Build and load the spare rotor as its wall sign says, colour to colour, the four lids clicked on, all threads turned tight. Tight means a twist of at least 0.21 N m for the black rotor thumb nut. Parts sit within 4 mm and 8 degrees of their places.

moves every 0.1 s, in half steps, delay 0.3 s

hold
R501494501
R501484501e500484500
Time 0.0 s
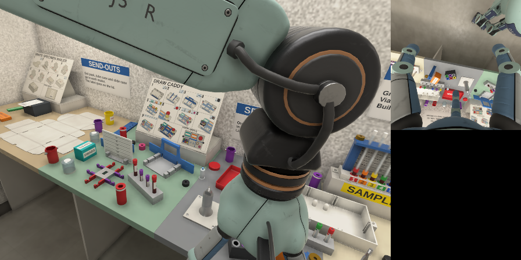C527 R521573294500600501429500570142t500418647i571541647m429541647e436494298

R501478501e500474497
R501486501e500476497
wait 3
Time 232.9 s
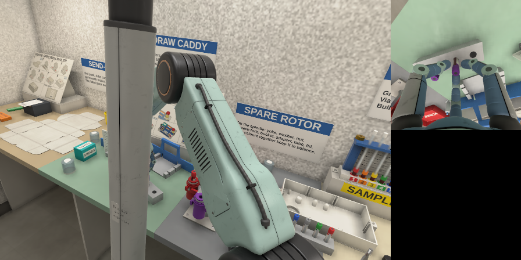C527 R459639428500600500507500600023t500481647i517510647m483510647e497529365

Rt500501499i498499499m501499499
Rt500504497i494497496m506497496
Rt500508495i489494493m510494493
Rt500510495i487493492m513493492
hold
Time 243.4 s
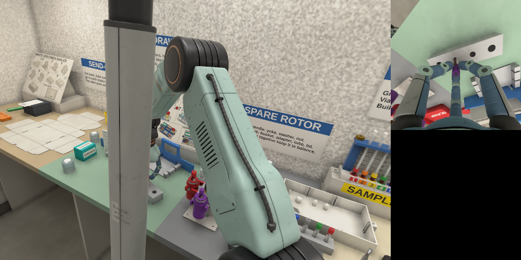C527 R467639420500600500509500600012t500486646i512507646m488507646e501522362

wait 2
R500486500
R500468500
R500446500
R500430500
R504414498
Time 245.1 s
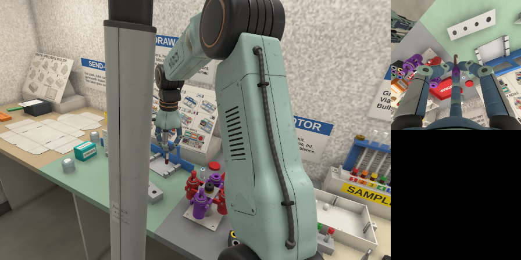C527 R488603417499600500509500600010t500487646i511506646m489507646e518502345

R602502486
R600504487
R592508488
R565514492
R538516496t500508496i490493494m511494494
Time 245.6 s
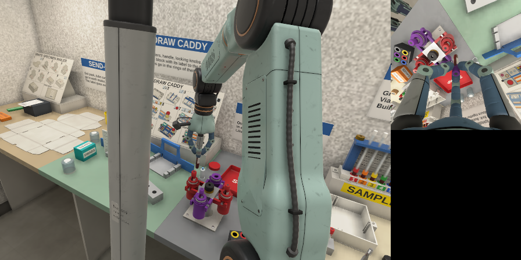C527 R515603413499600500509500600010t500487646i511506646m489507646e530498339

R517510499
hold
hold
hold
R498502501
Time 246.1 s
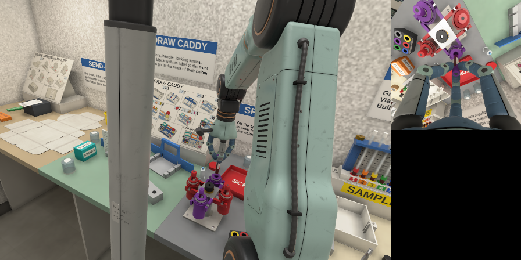C527 R531606411499600500509500600010t500487646i512506646m489507646e535497337

R498504501501502497500
R498506501
R498508501
R500510500
R500510500
R500510500
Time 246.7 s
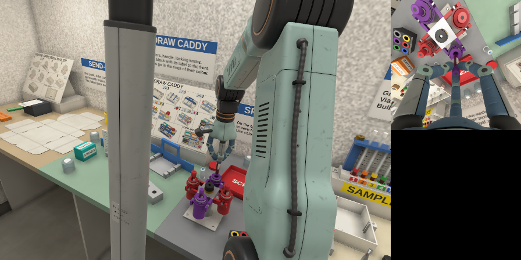C527 R531607411501600501510499600010t500487646i512506646m489507646e534497338

R500510500
R500510500
R500508500
R500506500
hold
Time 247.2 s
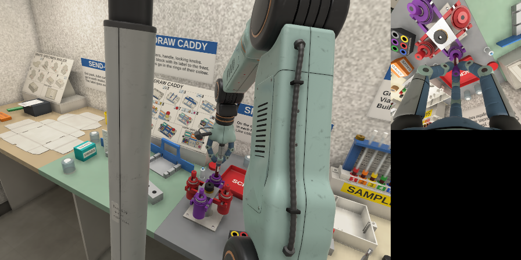C527 R531609411501600501510499600010t500487646i512506646m489507646e534498339

hold
hold
R500512500500498500500
R500528500
R500540500
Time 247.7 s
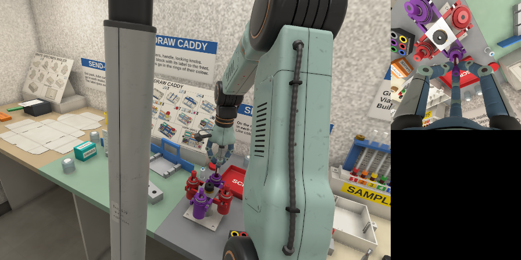C527 R531611411501600501510499600010t500487646i512506646m489507646e534498340

R499542498
R499534498
R500522500t500507497i492495496m508495496
R500510500t500502499i497498499m503498499
Rt500499500i501501500m499501500
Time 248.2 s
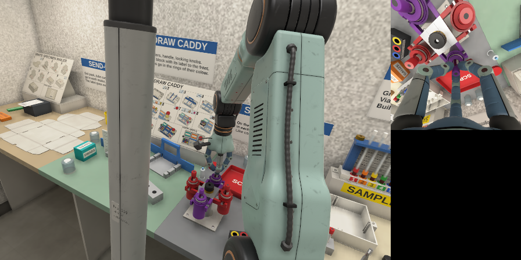C527 R531618411501600500509500600010t500487646i512506646m489507646e534501344

Rt500497500i503502500m497502500
Rt500497500
Ri502501500m498501500
Rt500498500i502501500m498501500
Rt500498500m498501500
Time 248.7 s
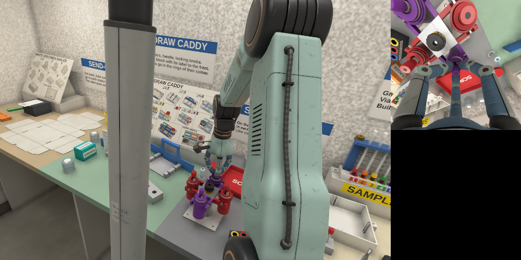C527 R530621411501600501509499600014t500485646i513507646m487508646e534502345

Ri501501500
hold
hold
hold
hold
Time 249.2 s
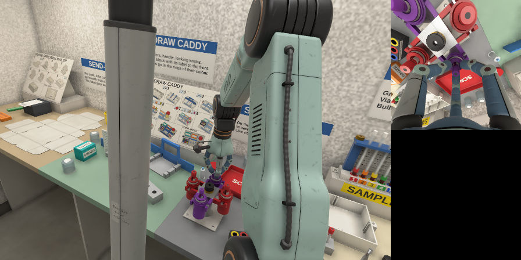C527 R530621411501600501509499600020t500482646i516509646m484509646e534502345

hold
R503486503t500495500i505503500m495503500
R510468508t500483500i515509500m485509500
R531456523503500501500t500482500i516509500m484509500
R554454541505502502500t500487500i512507500
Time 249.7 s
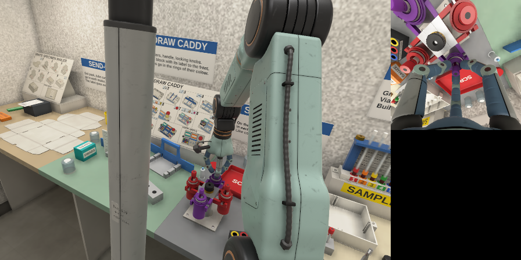C527 R530621411501600501509499600021t500481646i516509646m484509646e534502345

R573468557505502502500m494503500
R582484563505502502500
R585496564505504502500
R586498566507504501500
R585500564507502501500
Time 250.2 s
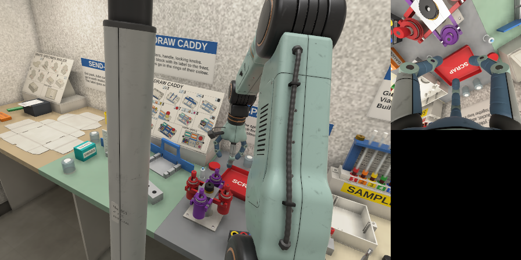C527 R543611421499600504510496599059t500462646i532519646m468519646e538501345

R583500565507502501500
R583502565507504501500
R586502566507504501500
R586502566507504501500
R586502566
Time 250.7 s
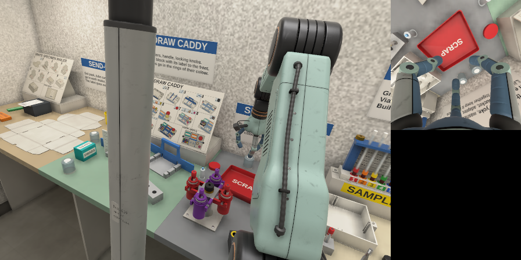C527 R567610438497600509512491599059t500462646i533519646m467519646e548510355

R580510564505502502500
R580524562507504501500
R569548554505504502500
R557570546
R538586531501502502500
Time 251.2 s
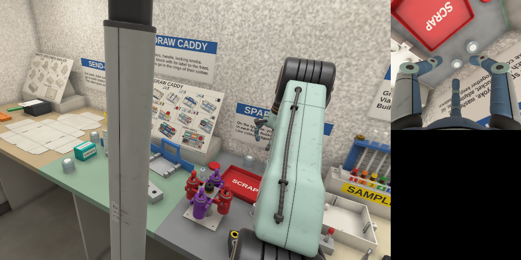C527 R587611454495599513515487598059t500462646i533519646m467519646e560528368

R519590518
R507572506500500500500
R501546502
R500522500
hold
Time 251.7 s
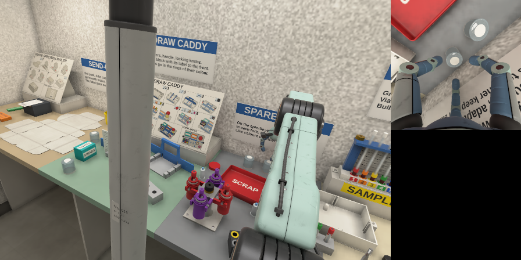C527 R601632465494599515518487598059t500462646i533519646m467519646e568553378

R500500500
hold
R500502500
R504510505
R507522510498500501500
R507536510
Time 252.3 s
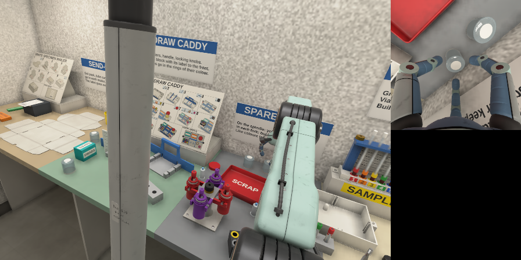C527 R601636465494599515517487598059t500462646i533519646m467519646e569556379

R505544506
R503536503
R500524500
R500512500
hold
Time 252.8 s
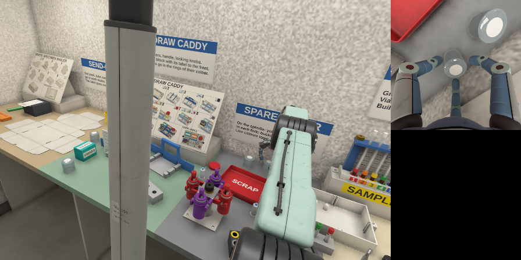C527 R602644466493599514517488598059t500462646i533519646m467519646e570565380

hold
Rt500506500i495497500m505497500
Rt500512500i490494500m510494500
Rt500512500i490494500
Rt500510500i490494500m510494500
Rt500506497i491495496m508495496
